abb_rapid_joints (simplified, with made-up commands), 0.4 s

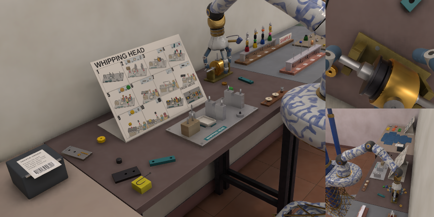R joints -11 54 -34 75 25 58 -114, 619 -109 48, -1 -10 -100, 2 100 -10, 102, tips 0 -65 147, 49 29 147, -48 28 147. Torso joints 501. Base. Camera -257 1056 581, 66 -60 -45, -70 -71 -9
MoveAbsJ [-10.8,54.2,-33.7,75.1,25.4,57.8,-113.6], v10, fine, tool0;
g_MoveTo 102.0;
Set_thumb [0.0,-65.0,146.7];
Set_index [49.2,28.5,146.6];
Set_middle [-47.7,27.7,146.7];
Set_torso [501.0];
Set_base [0.0,0.0,0.0];

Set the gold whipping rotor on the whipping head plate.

g_MoveTo 91.6;
Set_thumb [0.0,-65.4,146.6];
Set_index [41.3,24.3,146.6];
Set_middle [-40.9,23.8,146.7];
Set_base [0.0,0.1,0.0];
